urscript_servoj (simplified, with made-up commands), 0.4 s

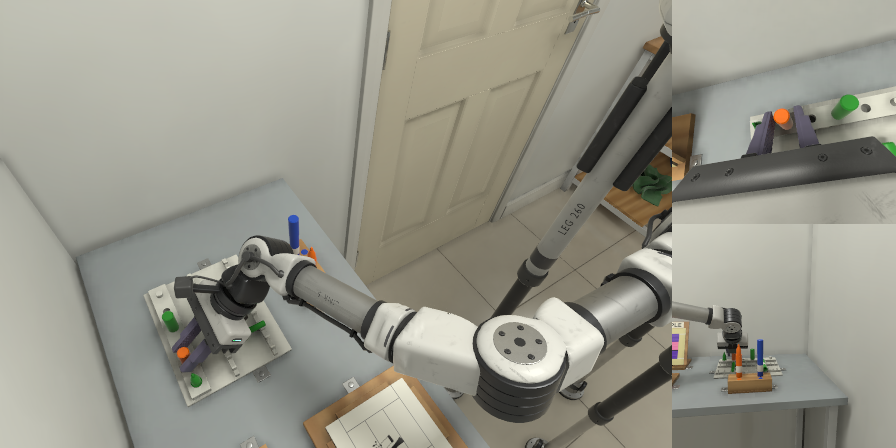R joints 15 90 104 74 134 67 -86, 778 -521 46, 69 -21 -70, -30 -95 0, 28. Torso joints 608. Base. Camera 865 -164 739, -51 -39 -76, -65 76 5
servoj([0.2541, 1.5737, 1.8110, 1.2977, 2.3301, 1.1769, -1.5074])
rq_move(190)
set_torso([0.608])
set_base([0.000, 0.000, 0.0000])

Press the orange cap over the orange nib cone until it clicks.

servoj([0.2542, 1.5737, 1.8110, 1.2991, 2.3309, 1.1782, -1.5088])
rq_move(249)
